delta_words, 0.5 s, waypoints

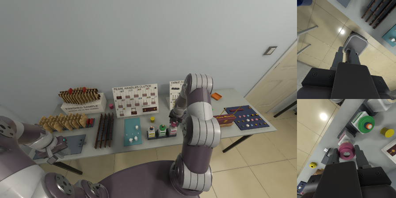R 198 729 439, 0 100 0, -84 0 54, 46. L -439 612 185, 0 100 0, 85 0 53, 22. Base. Camera 912, 0 72 69, 100 0 0

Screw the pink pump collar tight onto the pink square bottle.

R right 5 down 33 away 7 tipaway 0 close 10 L away 1 tipaway 0 B500500500
